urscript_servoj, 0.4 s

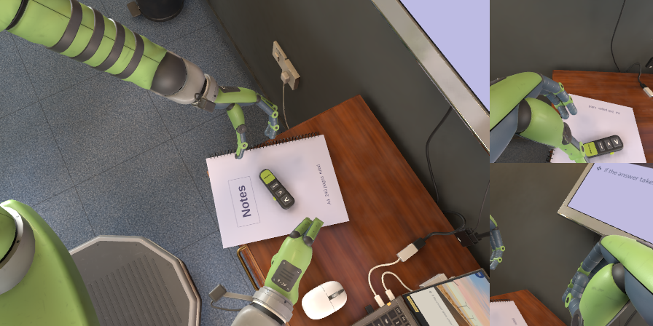R joints -27 28 -28 134 -30 -60 4, 635 -99 213, 62 34 -71, 62 34 71, 0, tips 22 48 91, 15 41 143, 6 33 81. L joints -8 29 -8 117 -67 -11 88, 644 114 142, 2 -60 -80, -98 -15 9, 69, tips 15 1 145, 23 -82 144, 6 -83 144. Torso joints 511. Camera 485 -152 944, 14 28 -95, 88 -47 -1
servoj([-0.4718, 0.4906, -0.4938, 2.3349, -0.5314, -1.0439, 0.0779]) # right
rq_move(255) # right
set_thumb([0.022, 0.048, 0.091]) # right
set_index([0.015, 0.041, 0.143]) # right
set_middle([0.006, 0.033, 0.081]) # right
servoj([-0.1335, 0.5143, -0.1446, 2.0381, -1.1775, -0.1915, 1.5370]) # left
rq_move(106) # left
set_thumb([0.015, 0.001, 0.145]) # left
set_index([0.023, -0.082, 0.144]) # left
set_middle([0.006, -0.083, 0.144]) # left
set_torso([0.511])

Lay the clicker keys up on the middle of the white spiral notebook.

set_thumb([0.022, 0.047, 0.091]) # right
set_index([0.015, 0.041, 0.144]) # right
servoj([-0.1371, 0.5185, -0.1507, 2.0387, -1.1683, -0.1966, 1.5288]) # left
rq_move(105) # left
set_thumb([0.015, 0.002, 0.145]) # left
set_middle([0.007, -0.083, 0.144]) # left
